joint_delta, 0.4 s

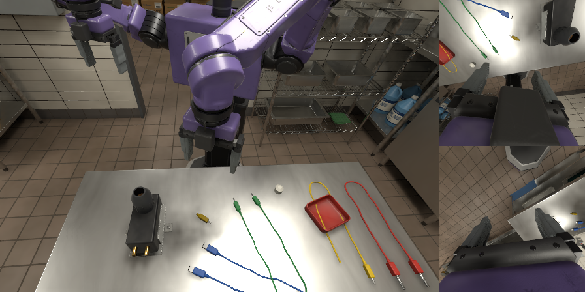R joints 145 66 70 124 -7 -130 105, 355 -239 304, 0 0 -100, 0 100 0, 94. L joints 152 8 26 90 3 -81 51, 523 134 237, -1 0 -100, 0 -100 0, 94. Torso joints 751. Base. Camera 799 226 595, -66 -18 -73, -31 95 5

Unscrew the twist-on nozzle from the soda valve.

R500498500499500501500500 L502502499502499501499500 B517500491
